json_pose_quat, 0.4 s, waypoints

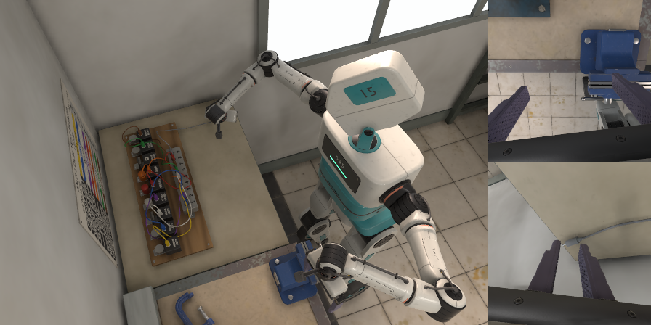R 294 -588 64, -38 -49 -78, 79 -62 0, 29. L 399 300 281, 0 0 -100, 0 -100 0, 128. Base. Camera 742 540 1576, -22 -48 -85, -89 45 -2
{"right": {"position": [0.294, -0.588, 0.064], "rotation": [0.146, 0.848, 0.414, -0.298], "gripper": 0.029}, "left": {"position": [0.399, 0.300, 0.281], "rotation": [0.000, 1.000, 0.000, 0.000], "gripper": 0.128}, "base": [0.000, 0.000, 0.000]}

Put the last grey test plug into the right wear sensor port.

{"right": {"position": [0.283, -0.630, 0.042], "rotation": [0.089, 0.910, 0.246, -0.321]}}
